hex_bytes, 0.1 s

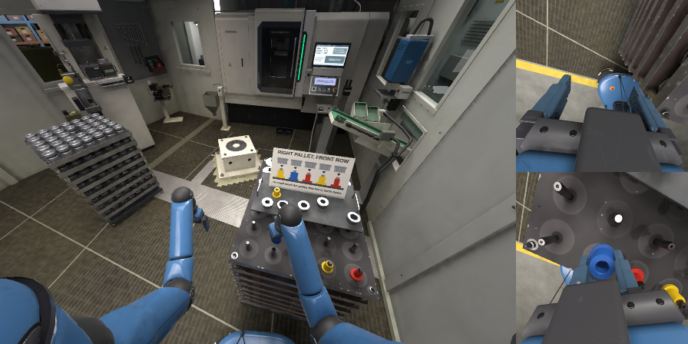R 81 686 363, -9 97 22, 92 0 39, 38. L -289 733 426, 0 100 0, 100 0 -7, 94. Base. Camera 911, 0 67 74, 100 0 0

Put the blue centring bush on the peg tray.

7A87B58167F67F5830BCA800800800800800800000800800800
